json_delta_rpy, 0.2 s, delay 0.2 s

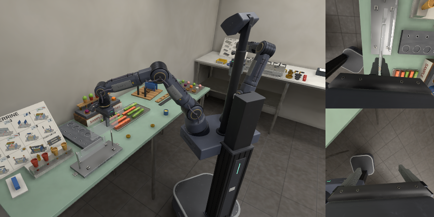R 385 -405 316, 0 0 -100, 0 -100 0, 110. L 171 702 210, 1 -1 -100, 87 50 1, 6. Base. Camera -838 801 888, 79 -35 -50, -39 -92 3

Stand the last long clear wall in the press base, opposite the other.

{"right": {"position": {"x": 0.7, "y": -0.7, "z": -0.4}}, "left": {"position": {"x": 0.6, "y": -0.7, "z": 0.3}, "grip": 0.00}, "base": {"forward": -1.8, "left": 0.6, "turn_left": 0.2}}
